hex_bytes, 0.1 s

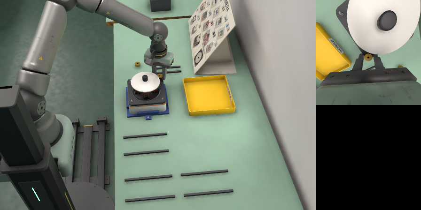R -21 1030 1113, 0 100 0, -94 0 33, 30. Base. Camera 1912, -2 74 68, 100 3 0

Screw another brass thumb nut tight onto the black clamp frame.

7E98067808008007ABB9B800800800
